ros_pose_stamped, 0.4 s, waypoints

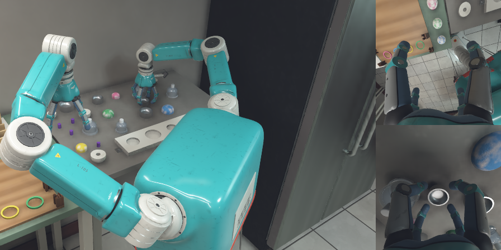R 473 -538 24, 0 0 -100, -2 100 0, 58, tips 0 -36 123, 36 0 123, 0 36 123, -36 0 123. L 412 75 301, 0 0 -100, 0 -100 0, 126, tips 0 73 123, 73 0 123, 0 -73 123, -73 0 123. Base. Camera -249 913 1023, 27 -78 -57, -91 -39 10
right_pose: {position: {x: 0.4734, y: -0.5383, z: 0.0243}, orientation: {x: 0.011, y: -1.000, z: 0.000, w: 0.002}}
right_gripper: {position: 0.0581}
right_thumb: {thumb_x: 0.0000, thumb_y: -0.0358, thumb_z: 0.1233}
right_index: {index_x: 0.0357, index_y: 0.0000, index_z: 0.1234}
right_middle: {middle_x: 0.0000, middle_y: 0.0358, middle_z: 0.1234}
right_ring: {ring_x: -0.0358, ring_y: 0.0000, ring_z: 0.1234}
left_pose: {position: {x: 0.4125, y: 0.0755, z: 0.3007}, orientation: {x: 1.000, y: 0.000, z: -0.001, w: 0.000}}
left_gripper: {position: 0.1261}
left_thumb: {thumb_x: 0.0000, thumb_y: 0.0727, thumb_z: 0.1231}
left_index: {index_x: 0.0728, index_y: 0.0000, index_z: 0.1231}
left_middle: {middle_x: 0.0000, middle_y: -0.0728, middle_z: 0.1231}
left_ring: {ring_x: -0.0728, ring_y: 0.0000, ring_z: 0.1231}
base: {forward: 0.0000, left: 0.0000, turn_left: 0.000}

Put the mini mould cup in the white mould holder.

right_pose: {position: {x: 0.4736, y: -0.5383, z: 0.0223}, orientation: {x: 0.011, y: -1.000, z: 0.000, w: 0.002}}
right_gripper: {position: 0.0430}
right_thumb: {thumb_x: 0.0000, thumb_y: -0.0274, thumb_z: 0.1233}
right_index: {index_x: 0.0277, index_y: 0.0000, index_z: 0.1233}
right_middle: {middle_x: 0.0000, middle_y: 0.0277, middle_z: 0.1233}
right_ring: {ring_x: -0.0277, ring_y: 0.0000, ring_z: 0.1233}
left_pose: {position: {x: 0.4119, y: 0.0754, z: 0.3011}, orientation: {x: 1.000, y: 0.000, z: -0.001, w: 0.000}}
base: {forward: -0.0002, left: 0.0001, turn_left: -0.001}
